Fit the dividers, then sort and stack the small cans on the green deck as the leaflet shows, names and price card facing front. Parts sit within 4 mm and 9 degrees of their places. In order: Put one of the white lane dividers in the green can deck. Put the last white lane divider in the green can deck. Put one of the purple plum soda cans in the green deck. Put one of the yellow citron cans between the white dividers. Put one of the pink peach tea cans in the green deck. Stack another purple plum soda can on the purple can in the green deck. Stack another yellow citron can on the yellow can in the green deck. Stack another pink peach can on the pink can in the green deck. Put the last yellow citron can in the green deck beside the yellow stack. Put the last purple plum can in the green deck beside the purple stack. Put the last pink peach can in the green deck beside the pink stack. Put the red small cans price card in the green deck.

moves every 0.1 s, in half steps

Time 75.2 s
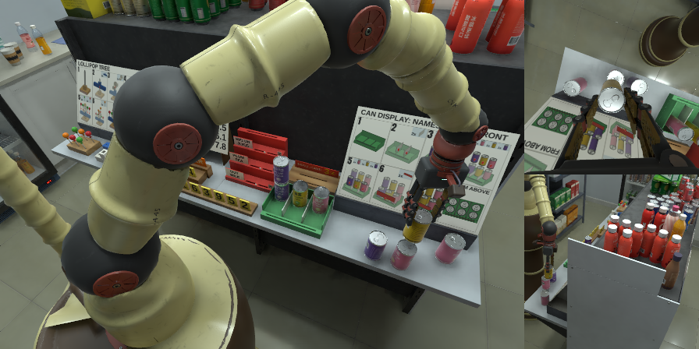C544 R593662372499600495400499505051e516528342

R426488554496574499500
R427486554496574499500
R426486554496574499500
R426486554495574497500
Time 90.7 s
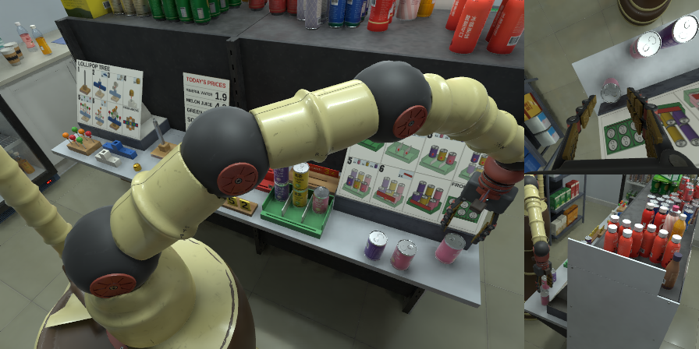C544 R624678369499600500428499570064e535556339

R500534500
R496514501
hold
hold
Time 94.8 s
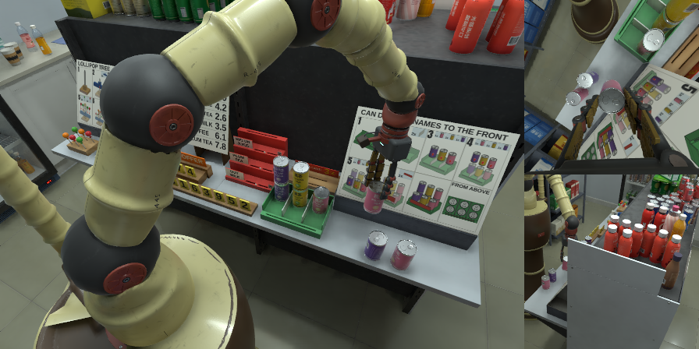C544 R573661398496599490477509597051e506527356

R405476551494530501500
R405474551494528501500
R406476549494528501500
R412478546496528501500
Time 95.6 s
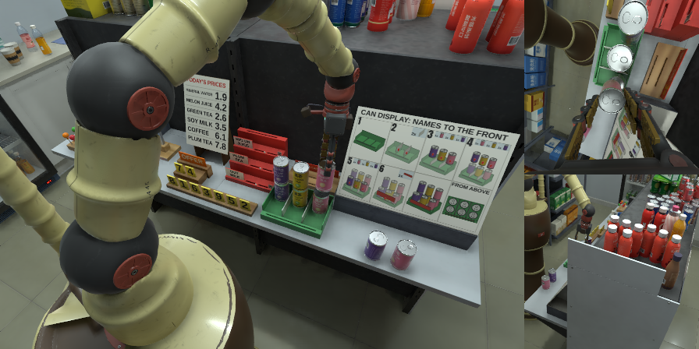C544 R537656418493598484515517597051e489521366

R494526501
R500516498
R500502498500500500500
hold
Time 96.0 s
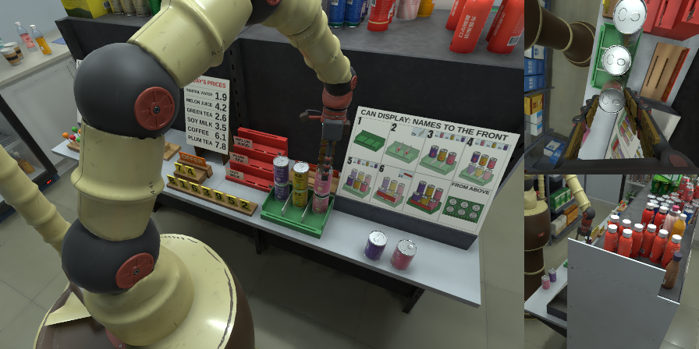C544 R537660418492598484516517597051e490523367

hold
hold
R501498496
R503502495500498500500
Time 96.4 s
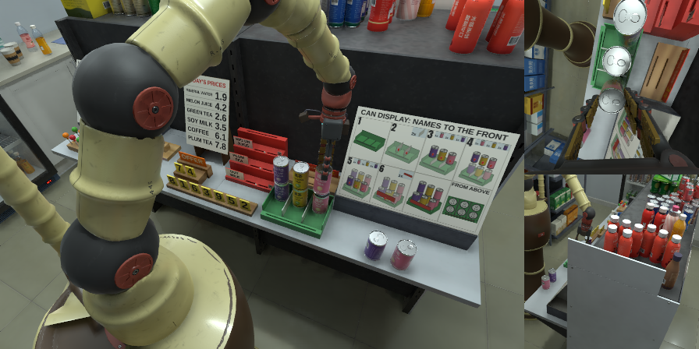C544 R537660418493598484516517597051e490523368

R503502495
R502502498
R500502498
R499504496
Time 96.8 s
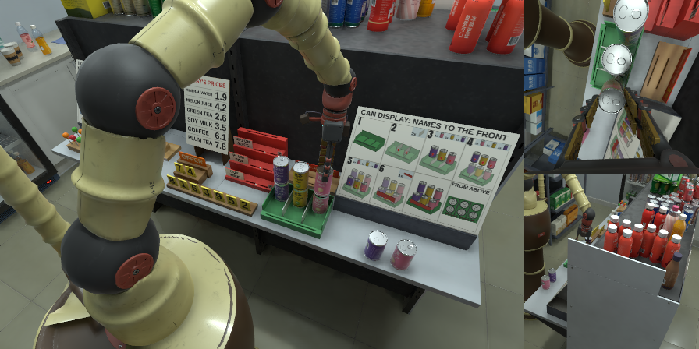C544 R537662418493598484515517597051e491524368

R499502496
R499496496
hold
hold
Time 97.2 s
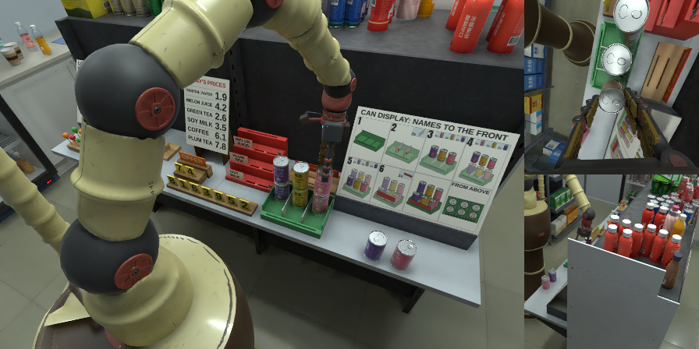C544 R537662418493598484515517597051e491524368

hold
hold
hold
R502494502502500500500
R503494504504500499500
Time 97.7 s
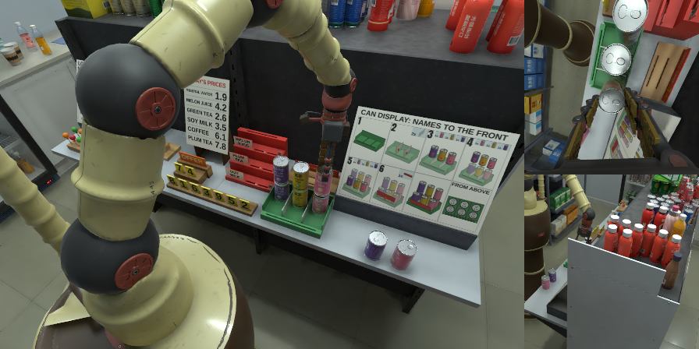C544 R537662419493599485515516598051e491524368

R500496498510500496500
R496498488515500492500
R493498481519500491500
R491500481517500493500
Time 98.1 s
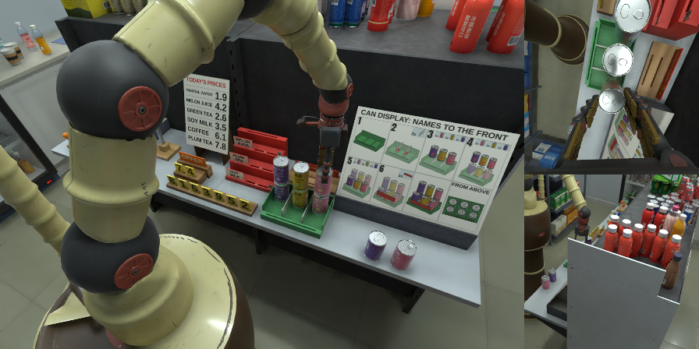C544 R536662417498600495515505599051e488520364

R496500486511500494500
R498500490506500497514
R499500494502500500512
hold
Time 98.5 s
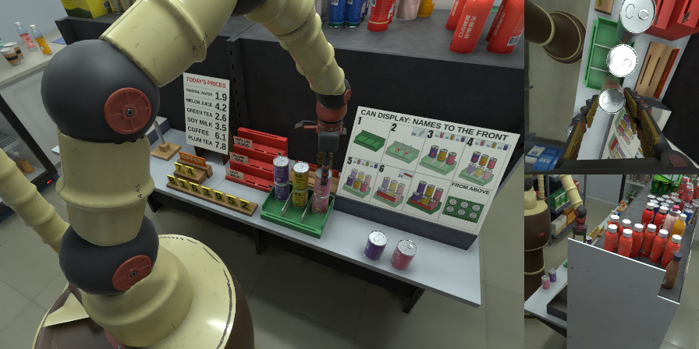C544 R536663416500600500515500599053e487518361

R499498496500500500500
R499496496
hold
hold
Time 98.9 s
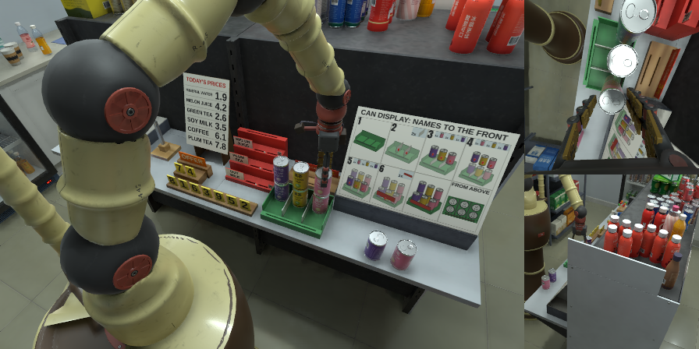C544 R536663416500600500515500599063e487518361

hold
R500480498
R500462498
R495436497
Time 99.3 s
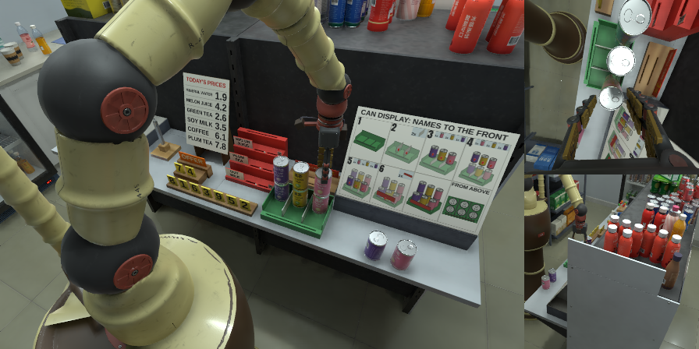C544 R536658416500600500515500599063e486516359

R488424490500496500500
R473426482500490500500
R453444469500484500500
R429466459500478500500
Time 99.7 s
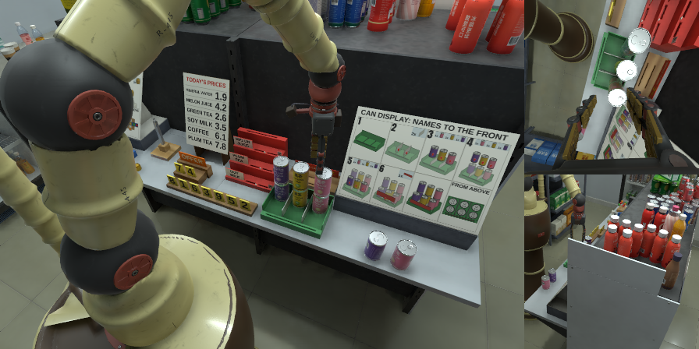C544 R529645412501600500507499600063e478507352

R415480451498472500500
R411488449498472502500
R420492454498474502500
R440494463500480502500
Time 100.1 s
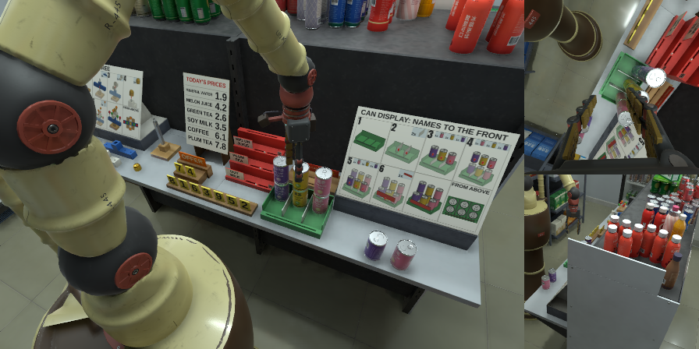C544 R513643403501600500490500599063e467500344

R462496476500486502500
R484496486
hold
hold
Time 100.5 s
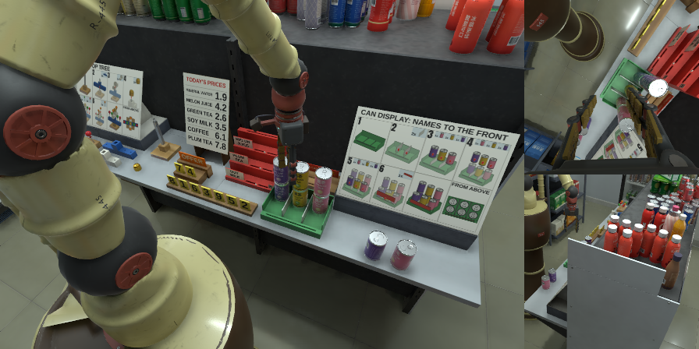C544 R508643400500600500484500599063e464498341

hold
hold
B500505500
B501515500
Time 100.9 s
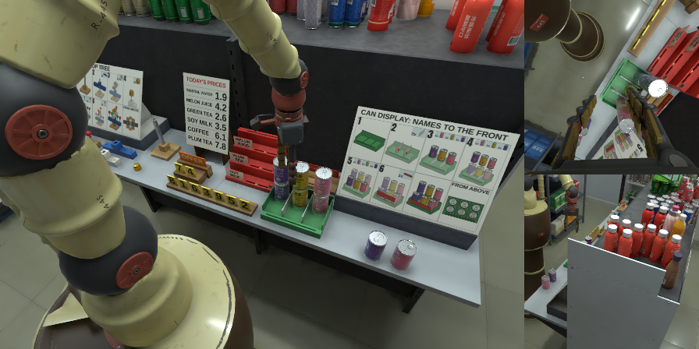C544 R508643400500600500484500599063e464498342

R496498501 B501526500
B501536499
B502545499
B502552499
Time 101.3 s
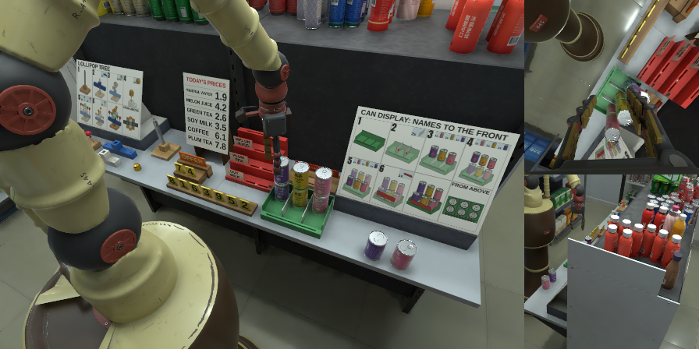C544 R496643413500600500484500599063e454498352

B502557499
B502559499
B502560500
B502558500
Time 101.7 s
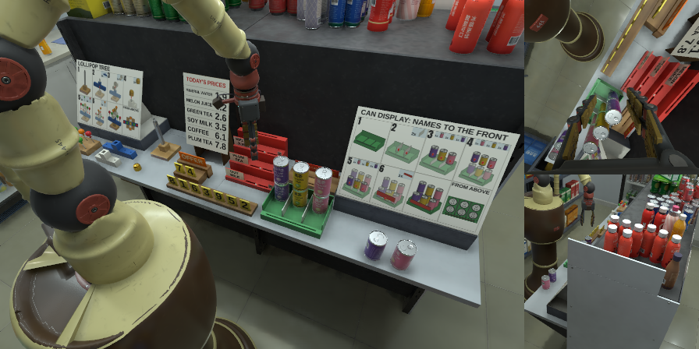C544 R479643430500600500484500599063e438498369

B502554499
B502548499
R503496493500500500500 B502541499
B501531500
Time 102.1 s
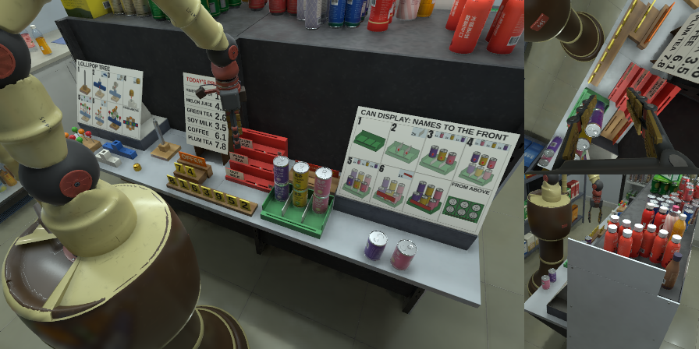C544 R468643443500600500484500599063e424498384

B501520500
B500510500
hold
hold
